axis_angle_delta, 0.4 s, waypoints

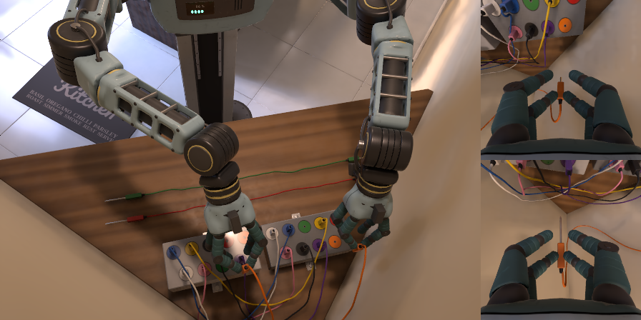R 725 -71 254, 67 10 -73, -14 99 0, 21, tips 19 -19 131, 19 19 131, -19 11 129, -19 -11 129. L 724 173 207, 45 -7 -89, 13 99 -1, 22, tips 19 19 131, 19 -19 131, -19 -12 130, -19 11 129. Base. Camera 819 -126 906, -40 13 -91, 22 98 5

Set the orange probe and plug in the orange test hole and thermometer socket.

right position: -8.2 3.1 -0.4; rotation: 0.12 -0.39 -0.91 3.0; gripper: 2.2; thumb: 0.0 0.0 0.0; index: 0.0 0.0 0.0; middle: 0.0 -2.0 -1.1; ring: 0.0 2.0 -1.1
left position: -3.9 0.6 -2.8; rotation: 0.00 -0.06 1.00 14.8; gripper: 2.2; thumb: 0.0 0.0 0.0; index: 0.0 0.0 0.0; middle: 0.0 2.1 -1.0; ring: 0.0 -2.0 -1.1
base: 0.0 0.0 0.0
